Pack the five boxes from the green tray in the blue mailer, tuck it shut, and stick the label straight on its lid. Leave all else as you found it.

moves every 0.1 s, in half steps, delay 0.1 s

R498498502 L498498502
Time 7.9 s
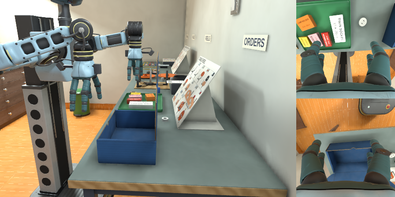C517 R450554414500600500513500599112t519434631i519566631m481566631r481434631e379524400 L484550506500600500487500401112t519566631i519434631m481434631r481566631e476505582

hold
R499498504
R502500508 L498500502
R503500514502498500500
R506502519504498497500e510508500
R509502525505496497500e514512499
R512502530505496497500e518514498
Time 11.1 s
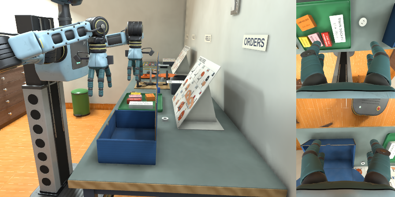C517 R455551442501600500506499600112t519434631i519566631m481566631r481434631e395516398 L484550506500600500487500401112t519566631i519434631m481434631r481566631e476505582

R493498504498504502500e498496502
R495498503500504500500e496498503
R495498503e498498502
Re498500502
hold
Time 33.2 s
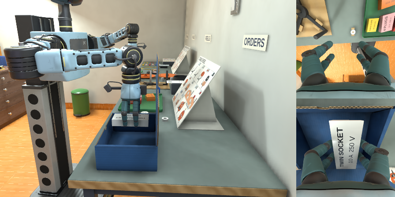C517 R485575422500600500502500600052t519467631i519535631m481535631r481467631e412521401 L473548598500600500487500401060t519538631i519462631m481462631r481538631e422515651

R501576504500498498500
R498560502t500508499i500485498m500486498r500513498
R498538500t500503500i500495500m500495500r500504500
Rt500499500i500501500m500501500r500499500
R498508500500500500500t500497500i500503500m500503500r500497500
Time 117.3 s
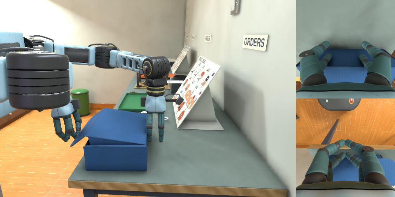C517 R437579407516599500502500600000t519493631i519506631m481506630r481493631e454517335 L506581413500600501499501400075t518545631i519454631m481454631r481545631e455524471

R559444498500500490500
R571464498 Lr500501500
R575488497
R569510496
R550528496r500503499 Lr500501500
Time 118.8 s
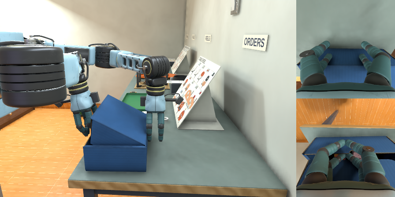C517 R454577406521598500502500600000t519493631i519506631m481506630r481493630e454517331 L506580413500600500499500400069t519542631i519457631m481457631r481543631e455524471

L488410521t500489500i500512500m500512500r500488500
L465408530t500495500i500505500m500505500r500495500
L442412536t500496500i500505500m500505500r500495500
L423420541i500504499m500504499r500496499
L412430539t500493499i500511498m500511498r500489498
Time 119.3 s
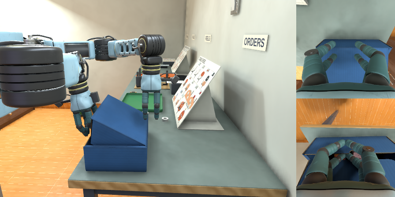C517 R454577406521598500502500600000t519493631i519506631m481506630r481493630e454517331 L501563418501600500499500400043t519529631i519470631m481470631r481531631e454517476

L404456530500500502500t500498500i500504500m500504500r500496500
L404480518t500501501i500499501m500499501r500501501
L414506508t500503501m500496501
R498496498 L431524502500502502500t500502500
R496482499 L449536500r500501500
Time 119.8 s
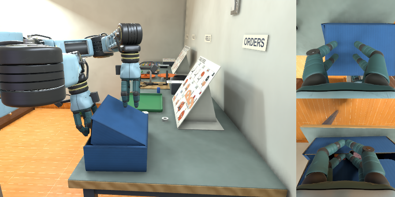C517 R454577406521598500502500600000t519493631i519506631m481506630r481493630e454517331 L484557423501600500498500400039t519528631i519473631m481473631r481528631e448515488

R487464499 L463542499
R471448500 L475536499
R457438499 L482530500
R449438500 L485528499500500502500
R454444495498498500500 L488534500
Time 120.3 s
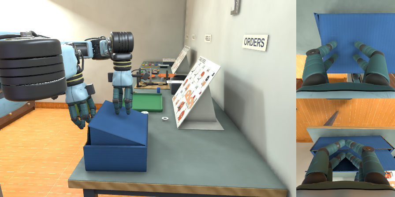C517 R450569406521598500502499600000t519493631i519506630m481506630r481493630e454514332 L478563423501600500498500400040t519528631i519472631m481472631r481528631e446518491

R480462473498490502500r500504499 L488540500e495510507
R513476446498478502500e494488432 L490542500
R549486412501454506500 L491542498
R572488385500432508500 L493540497
R583490366500414510500 L495530497
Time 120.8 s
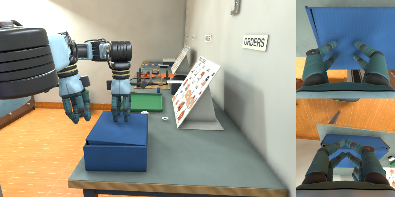C517 R450563398519598503488499599000t519493631i519506631m481506630r481493631e453511325 L477571423500600500498500400040t519528631i519472631m481472631r481528631e445520492

R589490357498404511500
R590490355496400511500
R592490354494398511500 L498504498
R595490356492398510500 L498492500
R595490356489398508500 L498480500i500501500
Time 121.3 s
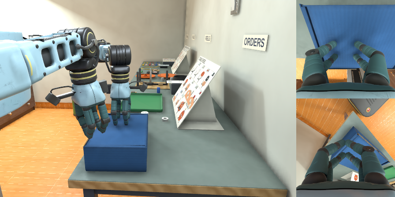C517 R469561369505599510427497568000t519493631i519506630m481506630r481493631e440516292 L477573423501600500498500400040t519528631i519471631m481472631r481528631e445521492

R593488356489398508500 L498468500
R591488357489400506500e476492474 L499462504t500495500i500505500m500505500r500495500
R589488359489402506500 L501466526500498500500t500497500i500506499m500505499r500495499
R586490364488410502500 L510472557498492500500t500496500i500504500m500504500r500496500
R576490382490430502500 L518476594492476500500t500496499i500507498m500507498r500493498
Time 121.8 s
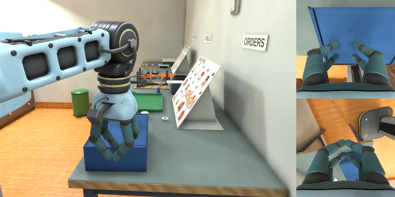C517 R485559344496600505401495515000t519493631i519506630m481506630r481493631e435516287 L477568425500600500498500400033t519525631i519476631m481475631r481525631e444519493

R558492406492454500500 L524476624487462499500t500499500i500501500m500500501r500500501
R537494441494476499500 L526478646483448497500t500496499i500507498m500507498r500493498
R518496468 L528478656483442495500t500501501i500498501m500499501r500502501
L527482660483438495500
L527486662482438493500m500497501
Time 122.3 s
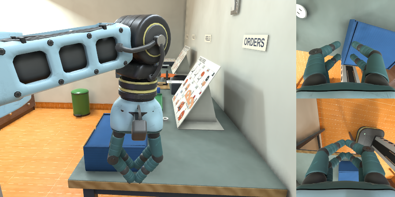C517 R494558329495600500401495490000t519493631i519506630m481506630r481493631e435515286 L483563452503599490530489405027t519522631i519479631m481479631r481521631e426519510

L527490662484436491500
L529492661485436489500
L527496662485436489500
L527496662487436486500
L527498662487436486500
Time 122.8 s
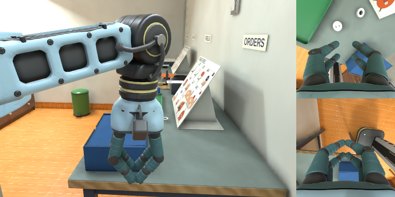C517 R494558329495600500401495490000t519493631i519506630m481506630r481493631e435515286 L488562480514597482562477425030t519523631i519477631m481477631r481523631e411518517

L527500660489436484500
L529500659490438484500
L529502657492438481500
L529504657494436481500
Rr500503498 L529506657496436480500
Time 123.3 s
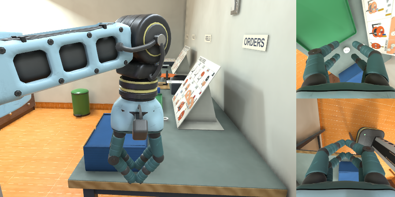C517 R494558329495600499401495490000t519493631i519506630m481506630r481493631e435515286 L495562511531594484584465458030t519523631i519477631m481477631r481523631e402518520

L529506657496436480500
L528508656498436480500
L527508652500442482500
L528508643501448484500
Re500500502 L524506624501464487500e549504488
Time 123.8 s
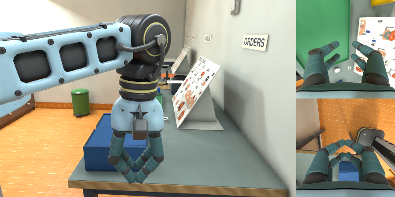C517 R494558329495600499401495490000t519493631i519506630m481506630r481493630e435515286 L501564541546589497589454496030t519523631i519477631m481477631r481523631e402518520

Re500500502 L520506598502478491500e554502487
L513504563
hold
hold
hold
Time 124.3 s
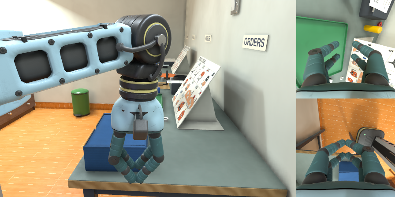C517 R495558329495600499401495490000t519493631i519506630m481506630r481493630e435515286 L504565558550587503586450507030t519523631i519477631m481477631r481523631e409519518

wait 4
L499498496
hold
hold
Rt500501499r500504499 B500503499
B499511496
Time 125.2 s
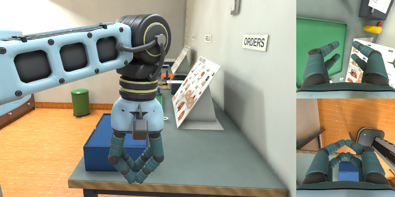C517 R494558329495600499401495490000t519493631i519506630m481506630r481493630e435515286 L504565558550586504586450507030t519523631i519477631m481477631r481523631e410519518

L498498498 B499524492
Rt500502499 B498536488
B498546485
B498554483
B498559481
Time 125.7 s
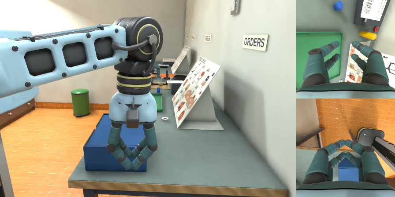C517 R491558343495600500400495494000t519492630i519506630m481506630r481493631e430515303 L511564571550586502586450503030t519523631i519477631m481477631r481523631e415519535

B498561480
B498559480
B498555481
B498549483
B498540487
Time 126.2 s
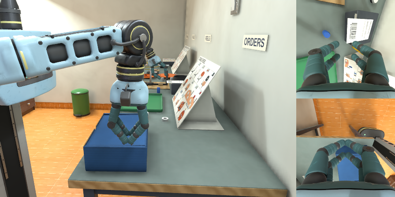C517 R488558363495600500400495500000t519492630i519506630m481506630r481493631e425515324 L523565589550586498586450497030t519523631i519477631m481477631r481523631e423519557

B499529491
B499516495
hold
hold
R497500496
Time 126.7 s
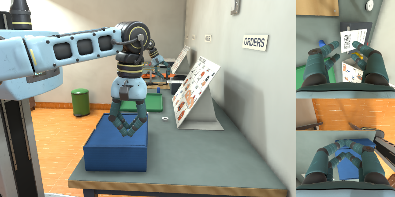C517 R487558370495600500400495503000t519492630i519506630m481506630r481493631e422515335 L527565596550586497586450495030t519523631i519477631m481477631r481523631e428519569

hold
hold
hold
hold
hold
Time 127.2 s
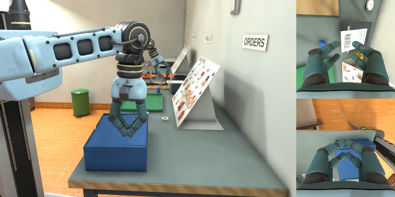C517 R487558371495600500400495503000t519492630i519506630m481506630r481493631e423515335 L527565595550586497586450495030t519523631i519477631m481477631r481523631e428519568

Rr500503498
hold
hold
L500518500
L504538501
L512554500
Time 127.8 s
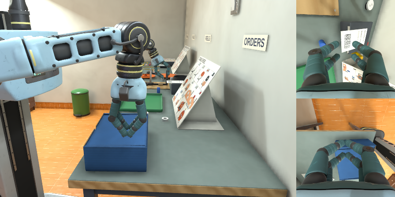C517 R487558370495600500400495503000t519492630i519506630m481506630r481493630e423515335 L527566595550586497586450495030t519523631i519477631m481477631r481523631e428519568

L520556500
L526546497
Rt500503499 L530534498
L532518497
L532508497t500495500i500504500m500504500r500495500
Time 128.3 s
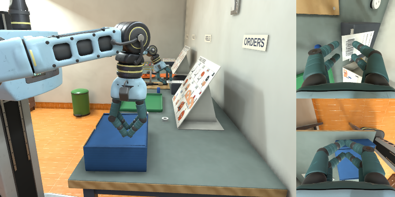C517 R487558370495600500400495503000t519493630i519506630m481506630r481493630e423515335 L532576596550586497586450495030t519523631i519477631m481477631r481523631e436523564

Rt500502499 L522500496t500495499i500506499m500506499r500494499
L509496496t500495500i500504500m500504500r500495500
L498492498t500498499i500502499r500498499
L492492500t500494499i500507498m500507498r500492498
L489492498t500496500i500504500m500504500r500496500
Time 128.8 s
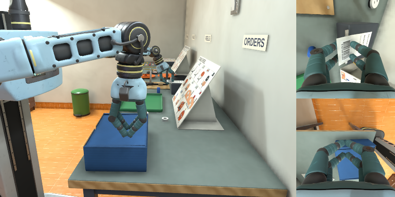C517 R487558370495600500400495503000t519493630i519506630m481506630r481493630e423515335 L535576595550586497586450495019t519517631i519482630m481482631r481518631e440523561

L491492498t500496501m500504501r500497501
L491492498t500497501i500502501m500503501r500498501
L491492498t500495500i500503501m500504501r500497501
L491492498t500494500i500504501m500505500r500496500
Rr500504499 L491494498t500494500i500504500m500505500r500495500
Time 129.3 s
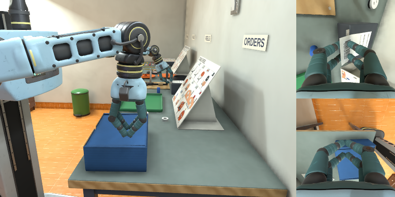C517 R487558370495600500400495503000t519493630i519506630m481506630r481493630e423515335 L534575595550586497586450495006t519510631i519488631m481489631r481512631e437523563

Rm500496498 L491496498t500500499i500505500m500506500r500495500
L489500498t500497499i500503499m500503499r500498499
Lt500492496i500508496m500509496r500492496
L494498499t500486494i500514493m500515492r500484492
L496482499t500484493i500516492m500517491r500480490
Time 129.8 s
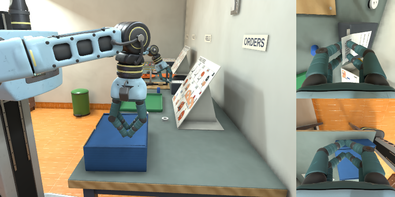C517 R487558370495600500400495503000t519493630i519506630m481506630r481493630e423515335 L533574595551586497586449495001t519509631i519492630m481493631r481510631e436522563

L500464498t500485493i500514493
L500446498m500514492
L502428498m500514492
L504412497
L507402496
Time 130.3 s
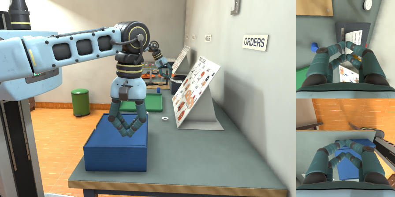C517 R487558370495600500400495503000t519493630i519506630m481506630r481493630e423515335 L534565596550586497586450495000t519506630i519494629m481495630r481507630e437520563

Rm500497498 L505402497
L503412493
Rm500497499 L492438471
L484464442
Rr500503499 L470482404
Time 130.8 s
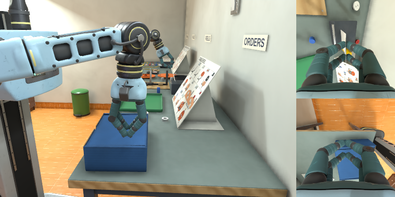C517 R487558370495600500400495503000t519493630i519506630m481507630r481494630e423515335 L534550592550586497586450495000t519506630i519494629m481495630r481507630e437515563

L459492374
L451496351
L448500339498500500500
L447500335
L447500335
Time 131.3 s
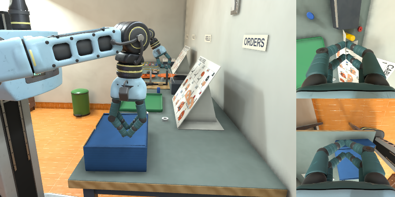C517 R487558370495600500400495503000t519493630i519506630m481507630r481493631e423515335 L528549569551586499586449495000t519506630i519494629m481496630r481507630e425516569

L447498335498500502500
L447498335
L447498335498500502500
L449498335
Re503500504 L447498335498500500500e540498484
